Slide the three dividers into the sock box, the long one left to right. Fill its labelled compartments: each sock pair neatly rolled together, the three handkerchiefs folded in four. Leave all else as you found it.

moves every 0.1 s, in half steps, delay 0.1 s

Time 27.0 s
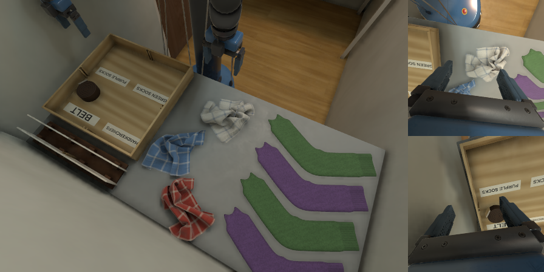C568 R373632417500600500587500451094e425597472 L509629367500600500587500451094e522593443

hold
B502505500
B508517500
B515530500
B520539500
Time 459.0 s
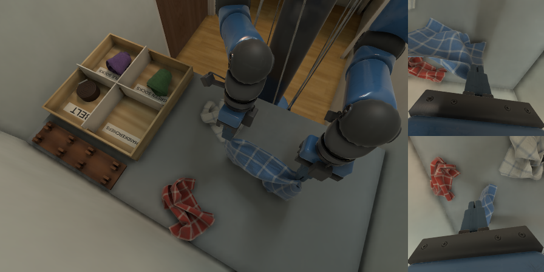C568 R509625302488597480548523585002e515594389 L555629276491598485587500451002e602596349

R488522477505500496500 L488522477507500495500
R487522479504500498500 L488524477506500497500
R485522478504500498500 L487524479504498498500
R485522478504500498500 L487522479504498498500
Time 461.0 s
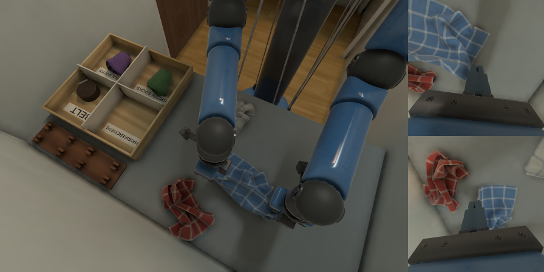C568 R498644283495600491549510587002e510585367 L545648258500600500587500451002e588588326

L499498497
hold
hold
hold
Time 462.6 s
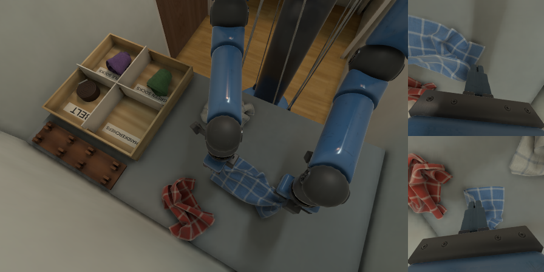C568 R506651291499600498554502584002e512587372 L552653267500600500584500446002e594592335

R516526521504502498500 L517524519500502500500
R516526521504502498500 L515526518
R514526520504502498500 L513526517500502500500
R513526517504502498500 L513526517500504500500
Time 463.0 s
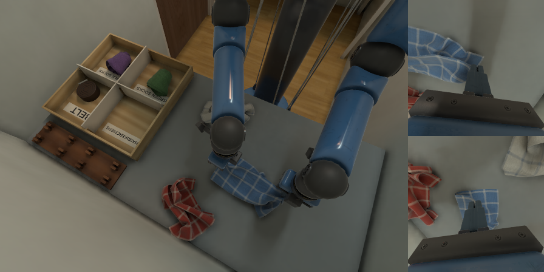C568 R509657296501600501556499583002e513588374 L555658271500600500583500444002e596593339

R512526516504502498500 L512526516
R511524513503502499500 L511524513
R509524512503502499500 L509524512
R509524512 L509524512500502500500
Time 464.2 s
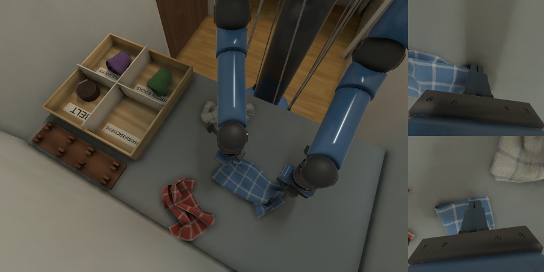C568 R514673302503600506558493581002e514589374 L560674277500600500581500442002e600595344

R502502501
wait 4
L499500502
hold
hold
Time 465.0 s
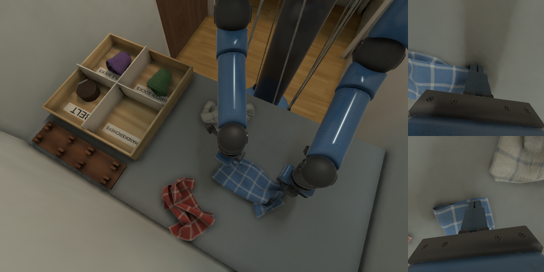C568 R514673302503600507558493581002e514588374 L561675277500600500581500442002e600595344

L500498500
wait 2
L503506506
L507512511
L507512508
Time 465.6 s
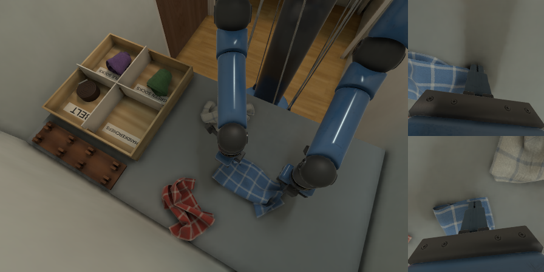C568 R514673302503600507558493581002e514588374 L561675278500600500581500442002e600595345

L503508502
hold
L500500500500500500511
L500500500
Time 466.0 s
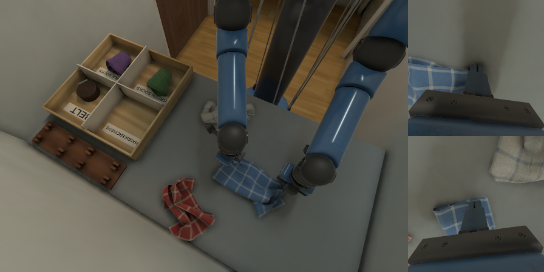C568 R514673302503600507558493581002e514588374 L562677279500600500581500442002e600595345

hold
hold
hold
hold
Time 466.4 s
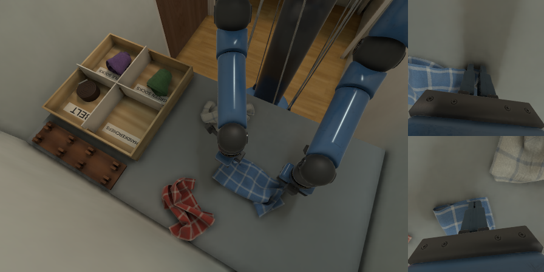C568 R514673303503600507558493581002e514588374 L562677279500600500581500442013e600595345

L500500500500500500508
L504500498
L507500495500500500508
L508498493
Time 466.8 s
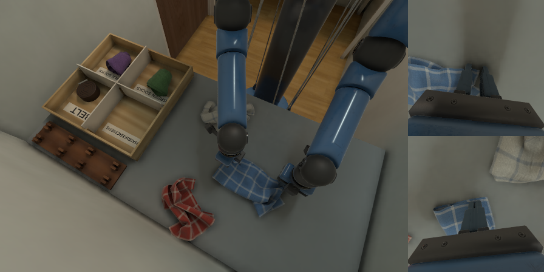C568 R514673302503600507558493581002e514588374 L563677278500600500581500442029e600595345

L507498495500500500507
L507500495
L507500495
L507500495
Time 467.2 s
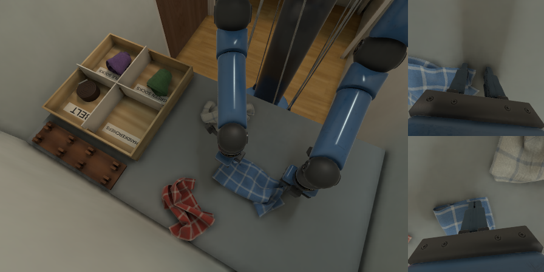C568 R514673302503600507558493581002e514588374 L564677277500600500581500442036e601595344

L506500497
L504500498
L501496498
L500484500
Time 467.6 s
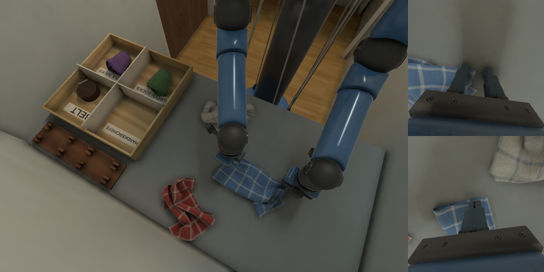C568 R514673302503600507558493581002e514588374 L565677276500600500581500442036e601595344

L500472500
L500466500
L502468501
L502482501
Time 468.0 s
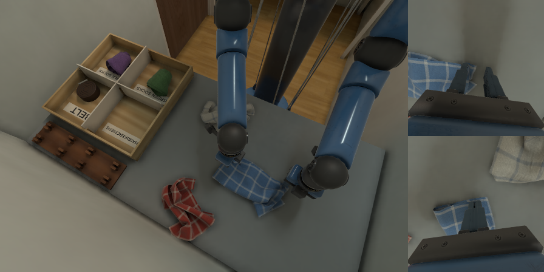C568 R514673303503600507558493581002e514588374 L565670276500600500581500442036e602595346

L500494500
hold
hold
L501500498500512500500
L499498497500524500500
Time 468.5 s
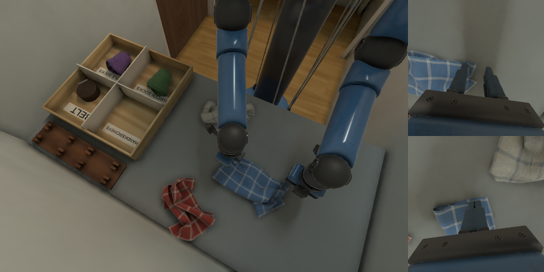C568 R514673302503600507558493581002e514588374 L565669276500600500579500439036e602595346

L500498496500528500500
L500498496500528500497
L500498496500528500497
L499498497500528500500
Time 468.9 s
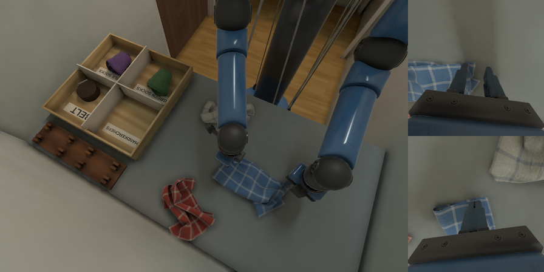C568 R514673302503600507558493581002e514588374 L565669275500600500564500423036e601595345

L501498498500526500500
L501498498500526500500
L500500496500528500500
L500500496500528500500
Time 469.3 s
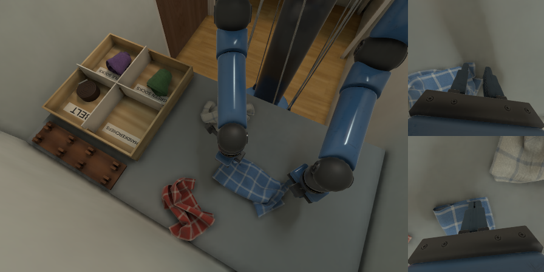C568 R514673303503600507558493581002e514588374 L565669274500600500547500412033e601595344

L499498497500528500500
L499498497500528500497
L499500497498528499500
L499500497498528499500
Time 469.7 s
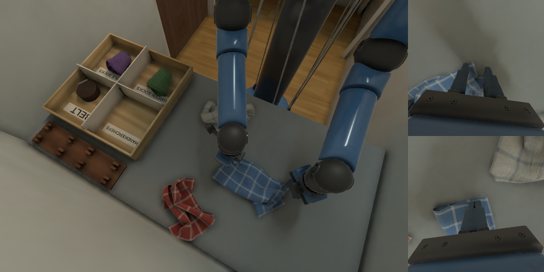C568 R514673302503600507558493581002e514588374 L565669274500600500527500404033e601595344

L498500499500526500500
L498498499500526500500
L498500499500528500500
L498500499500528500500
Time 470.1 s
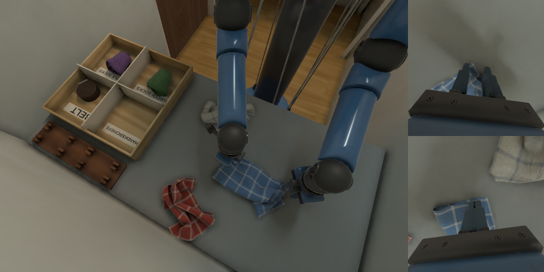C568 R514673302503600507558493581002e514588374 L565669273500600500506500400030e601595343

L498502499500526500500
L498502499500526500500
L498502499500528500500
L498502499500528500497
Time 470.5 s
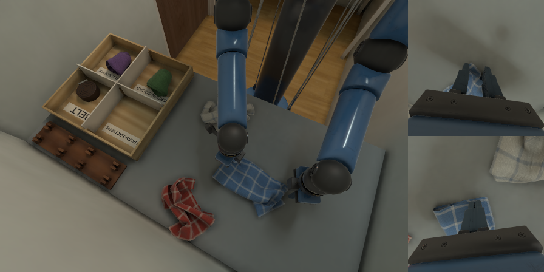C568 R514673302503600507558493581002e514588374 L564669273500600500485500401030e600595343

L498504499500526500500
L498504499500526500500
L497504501500528500500
L497506501500528500500
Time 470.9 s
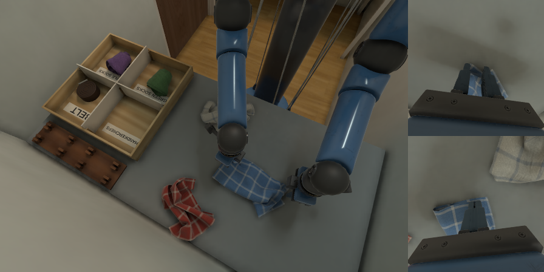C568 R514673302503600507558493581002e514588374 L564670273500600500464500407027e600595342

L497506501500526500500
L497506501500526500500
L497506501500526500500
L500506500500524500500
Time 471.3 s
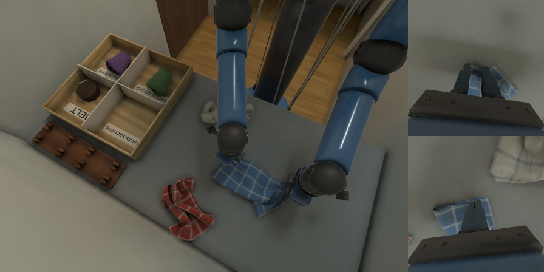C568 R514673302503600507558493581002e514588374 L563672273500600500446500416027e599594342

L500506500500516500500
L499508502
L497510501
L497512501
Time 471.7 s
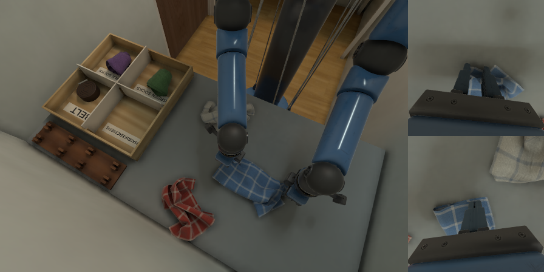C568 R514673302503600507558493581002e514588374 L563674273500600500440500420027e599594341

L499514502
L499514502
hold
hold
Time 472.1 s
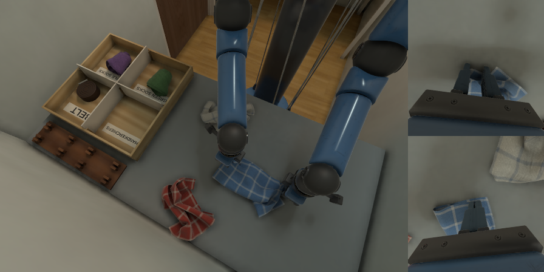C568 R514673302503600507558493581002e514588374 L563677273500600500440500420027e599594340

L500500500
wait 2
L500502500
L500504500
L500504500500500500497
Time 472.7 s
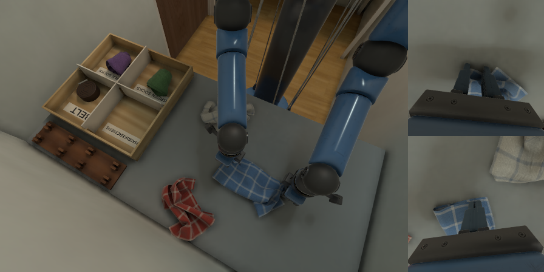C568 R514673302503600507558493581002e514588374 L563677273500600500440500420027e599594340

L500504500500500500492
L498504499
L498506496500500500490
L498506496500500500490
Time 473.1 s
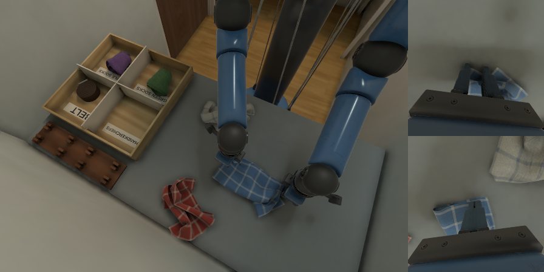C568 R514673303503600506558493581002e514588374 L562678273500600500440500420018e598594339

L498504496500500500492
L497506494501500498493
L495506493
L498506496500500500495
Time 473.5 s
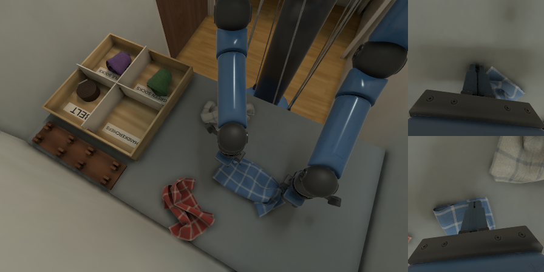C568 R514673303503600506558493581002e514588374 L562678271500600500440500420006e597593338

L500504500
hold
hold
hold
R495490493497500501500 L497488494498498499500
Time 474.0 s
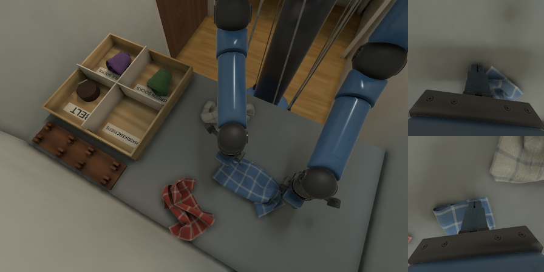C568 R514673303503600507558493581002e514588374 L561678271500600500440500420002e597593338

R490478485494500503500 L495472488
R489472482494498503500 L494462487497496501500
R490470485494498503500 L493460489496496502500
R491468488494498503500 L496460491
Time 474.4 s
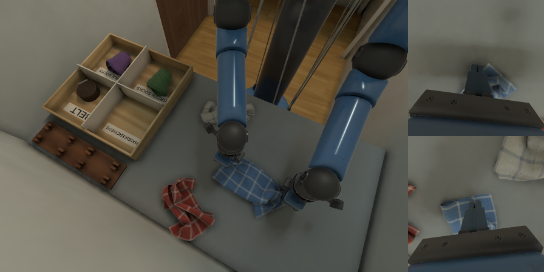C568 R512669299501600502557497582002e514589376 L560671269500600498442498418002e598594339

R492468491494498503500 L498458492499498502500
R494464494494498503500 L497456494496496502500
R496462495494498503500 L498456496496496502500
R497460498495498504500 L501454498496496502500
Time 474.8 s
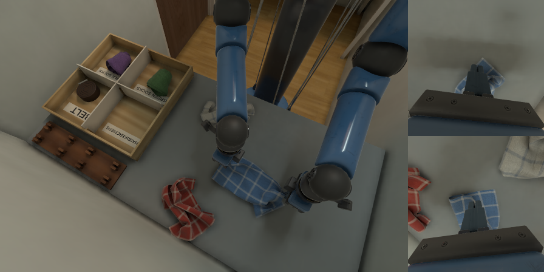C568 R511661298499600497556503583002e514590379 L559662267498600495444495417002e598594340

R496456500493496505500 L502450501495496504500
R496450502493496505500 L503448502494496503500
R498448503493498505500 L505448503494496503500
R497446501493496505500 L504448505494498503500
